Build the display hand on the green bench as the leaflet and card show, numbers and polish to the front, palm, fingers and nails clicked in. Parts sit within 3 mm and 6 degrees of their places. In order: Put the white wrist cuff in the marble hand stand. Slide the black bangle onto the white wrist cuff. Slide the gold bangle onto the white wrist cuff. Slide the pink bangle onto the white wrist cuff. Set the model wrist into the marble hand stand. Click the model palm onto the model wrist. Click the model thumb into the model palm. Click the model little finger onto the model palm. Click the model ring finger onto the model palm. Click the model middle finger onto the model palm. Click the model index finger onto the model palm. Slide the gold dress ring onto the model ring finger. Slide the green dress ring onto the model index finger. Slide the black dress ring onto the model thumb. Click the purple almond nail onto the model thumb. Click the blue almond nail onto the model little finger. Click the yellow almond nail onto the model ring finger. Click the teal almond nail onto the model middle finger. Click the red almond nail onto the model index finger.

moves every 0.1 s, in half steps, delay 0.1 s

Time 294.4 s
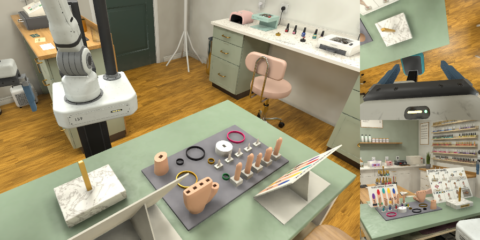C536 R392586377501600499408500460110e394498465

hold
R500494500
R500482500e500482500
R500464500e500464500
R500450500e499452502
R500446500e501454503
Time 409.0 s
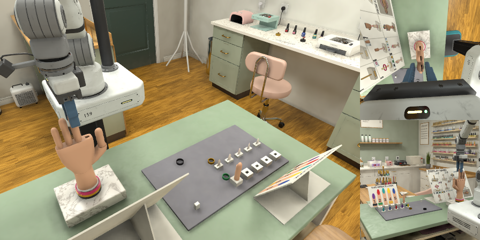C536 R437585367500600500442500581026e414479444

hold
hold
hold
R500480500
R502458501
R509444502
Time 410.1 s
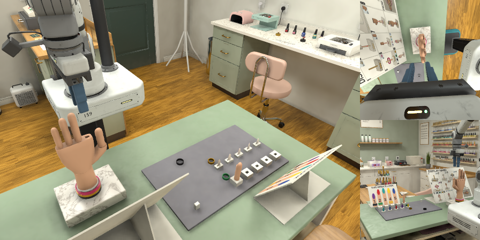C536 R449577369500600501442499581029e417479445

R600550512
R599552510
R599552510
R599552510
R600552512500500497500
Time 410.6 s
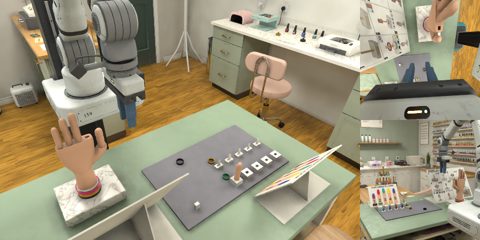C536 R472588371499600501442499581029e427482437

R600552512
R600554512
R600552509498500499500
R600552509
R599552510
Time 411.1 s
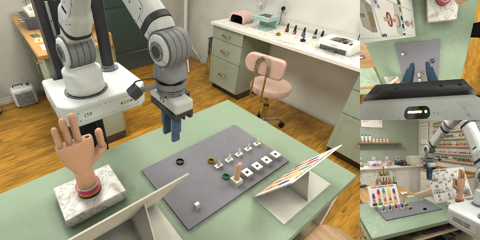C536 R497602374500600501442499581029e444491428

R599552510
R599552510
R599552510
R599552510
R597550509
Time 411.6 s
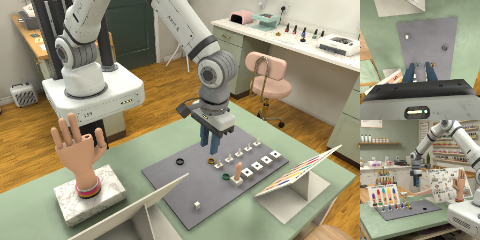C536 R523615377500600500442499582029e463504423

R592548509
R574540508
R553528506
R527512502
hold
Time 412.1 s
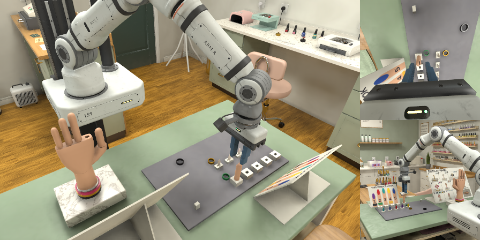C536 R545626379500600501442499582029e478520421

hold
hold
hold
R498516499
R498534499
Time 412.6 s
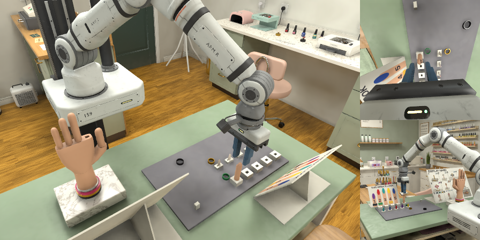C536 R545627379500600500442500581029e478520421

R498546499
R500544500
R499532502
R499518502
R500508500
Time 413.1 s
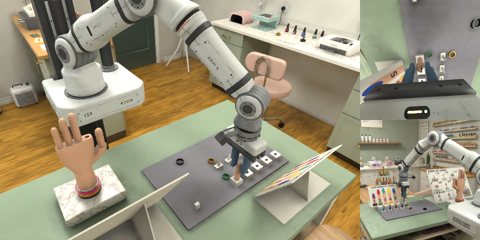C536 R545636379500600500442500581029e480525420

hold
hold
R500498500498500499471
hold
hold
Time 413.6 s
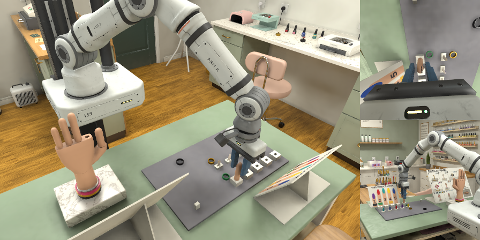C536 R545637379501600500442501581024e480525420

hold
hold
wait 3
R499484502
R499470502
R500458500
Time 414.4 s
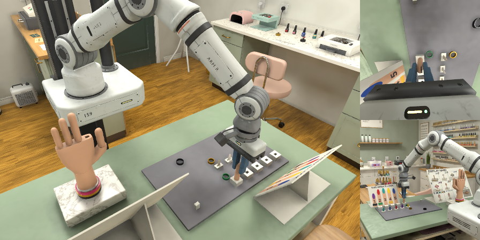C536 R545636379501600500442501581016e480524420

R496456499
R487436497
R473418498
R456406497
R440412496
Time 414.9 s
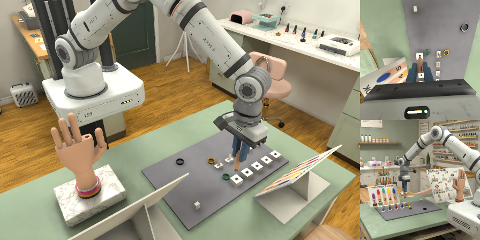C536 R541619378501600500442501581016e472512423

R427420493
R419426494
R411434493
R407440495
R403446494
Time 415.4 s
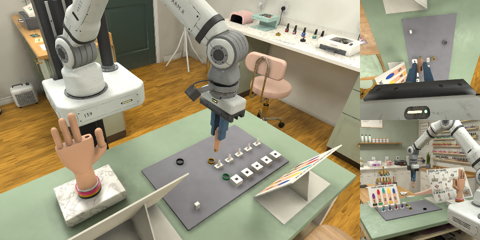C536 R524601377501600500442501581016e458499427

R401448493
R400452491
R400454491
R399456493
R399456493
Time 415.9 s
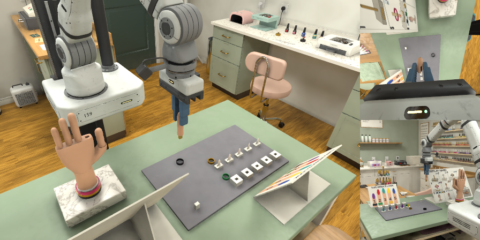C536 R498588375501600500442501581016e440487434

R399458493
R397462492
R394470492
R391478492
R391486492
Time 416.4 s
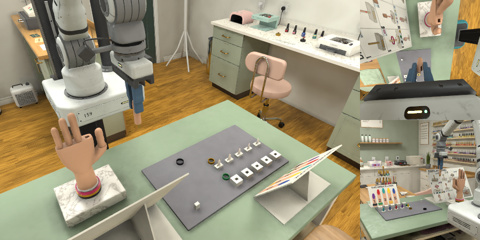C536 R472579373502600499442501581016e424480443

R393494490
R398506490
R410516492
R439530495
R470534498
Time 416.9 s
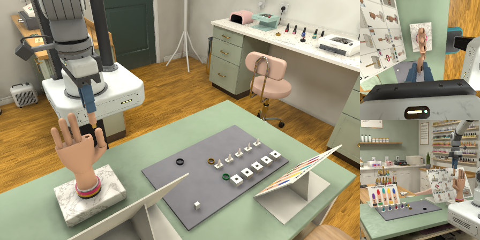C536 R445578371501600500442501581016e415478448

R491524498
hold
R500500500
hold
hold
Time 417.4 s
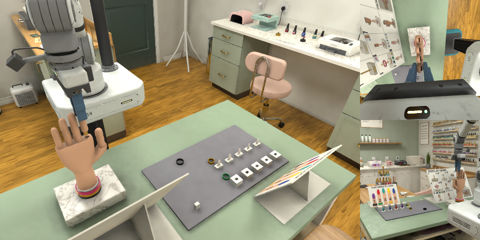C536 R441583371501600499442501581016e414478447

hold
R500504500
R502508501498500499500
R502510501
R502508501
R500508500
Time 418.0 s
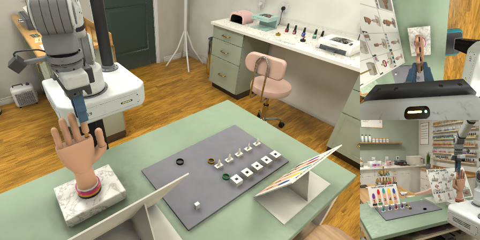C536 R442584371501600499442502581016e415478447

R500510500
R500512500
R500514500
R500512500
R500510500
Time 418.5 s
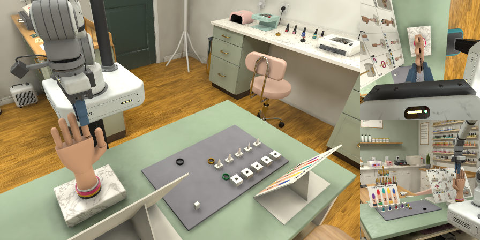C536 R442587371501600499442502581016e415478445

R500510500
R500516500
R500520500
R500524500
hold
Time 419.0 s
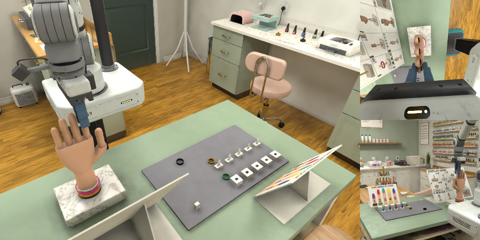C536 R442588371501600498442502581016e415478444

R500522500
R500508500
R500496500
R500494500
hold
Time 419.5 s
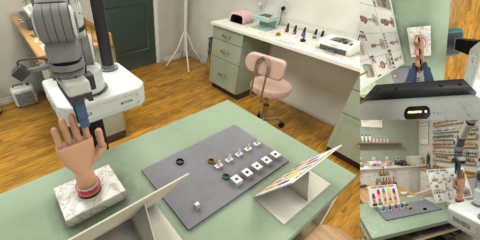C536 R442588371501600499442502581016e415479445

hold
R500494500500500500510
R500494500500500500509
hold
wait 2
R500500500
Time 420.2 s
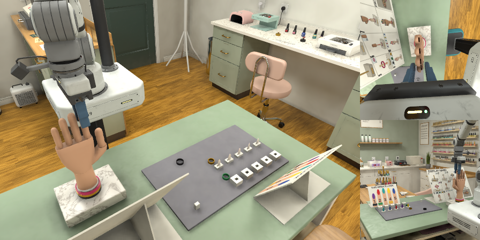C536 R442588370501600499442502581025e415478445

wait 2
R500478500
R502454501
R509442502500496500500
R520450507500488500508
R542480512500478500500
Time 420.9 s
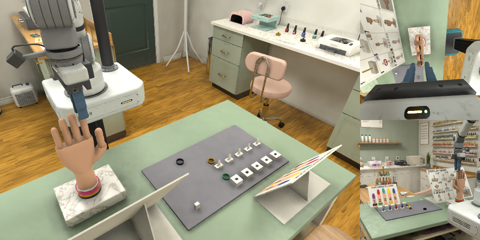C536 R443579371501600499440502580025e414477450

R560510522500468500500
R572534527500462500500
R577542526500460500500
R577546526500460500500
R578546529500460500500
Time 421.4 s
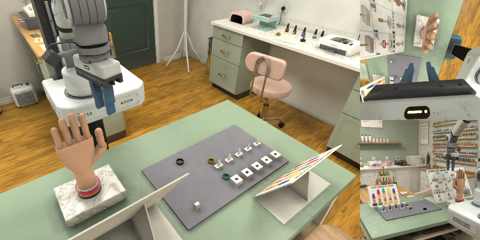C536 R457582376501600499421502562033e418478448

R578546529501460498500
R576546528501460498500
R577548526500458500500
R579548527500458500500
R579546527501460498500
